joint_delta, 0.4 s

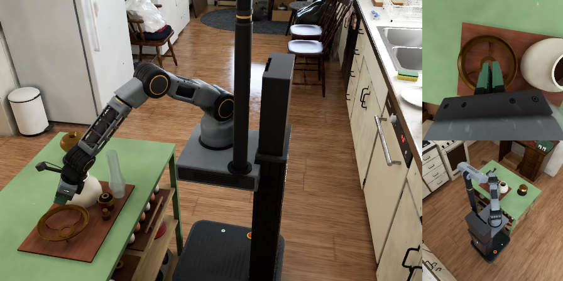R joints -50 51 80 -36 26 -122, 501 451 134, 48 18 -86, 36 -93 1, 5. Torso joints 552. Base. Camera -249 1284 1017, 21 -81 -55, -97 -24 -2

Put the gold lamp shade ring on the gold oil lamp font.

R465541510411476624554 B500500500
